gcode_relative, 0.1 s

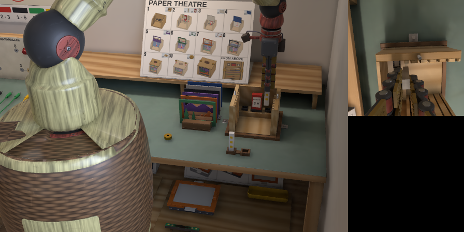R 498 -565 948, -1 0 -100, -97 26 1, 11. Base. Camera -913 -274 1708, 85 2 -52, -1 -100 -5

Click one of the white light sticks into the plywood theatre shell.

G91 G1 X4.6 Y-2.7 Z-4.3 A0.0 B0.0 C0.0 S0.0
